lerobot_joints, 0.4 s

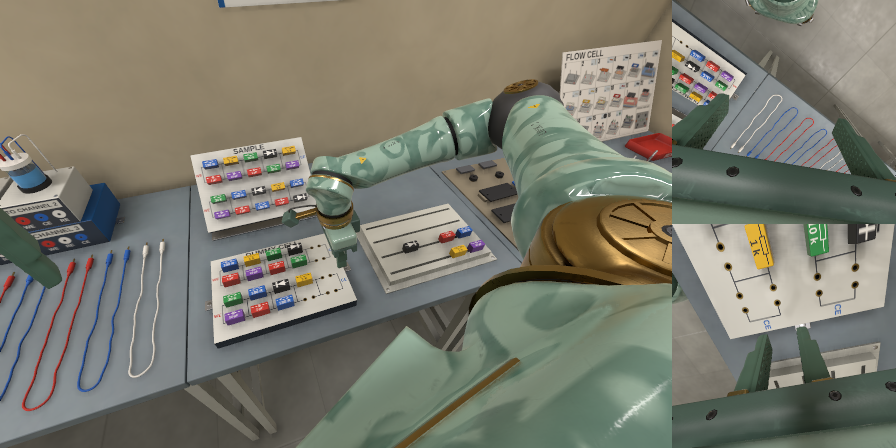R joints 85 65 -108 114 -130 86 -37, 373 -332 88, -3 -6 -100, 90 -43 0, 28. L joints 139 25 -107 111 161 -98 106, 340 76 414, 0 0 -100, 0 100 0, 110. Torso joints 438. Base. Head -44 46. Camera 94 -56 596, 50 -48 -72, -69 -72 0
{"right_j1.pos": 85.0, "right_j2.pos": 65.0, "right_j3.pos": -107.8, "right_j4.pos": 114.0, "right_j5.pos": -129.8, "right_j6.pos": 86.0, "right_j7.pos": -37.2, "right_grip.pos": 25, "left_j1.pos": 139.5, "left_j2.pos": 25.5, "left_j3.pos": -106.9, "left_j4.pos": 110.9, "left_j5.pos": 160.7, "left_j6.pos": -98.2, "left_j7.pos": 106.0, "left_grip.pos": 100, "t1.pos": 437.9, "forward.pos": 0.0, "left.pos": 0.0, "turn_left.pos": 0.0, "pan.pos": -43.8, "tilt.pos": 46.0}

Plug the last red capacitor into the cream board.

{"right_j1.pos": 85.0, "right_j2.pos": 80.1, "right_j3.pos": -108.8, "right_j4.pos": 115.0, "right_j5.pos": -129.0, "right_j6.pos": 83.2, "right_j7.pos": -50.0, "right_grip.pos": 25, "left_j1.pos": 139.5, "left_j2.pos": 25.4, "left_j3.pos": -106.9, "left_j4.pos": 110.9, "left_j5.pos": 160.7, "left_j6.pos": -98.2, "left_j7.pos": 106.1, "left_grip.pos": 100, "t1.pos": 437.9, "forward.pos": 0.1, "left.pos": 0.1, "turn_left.pos": 0.0, "pan.pos": -43.6, "tilt.pos": 46.0}
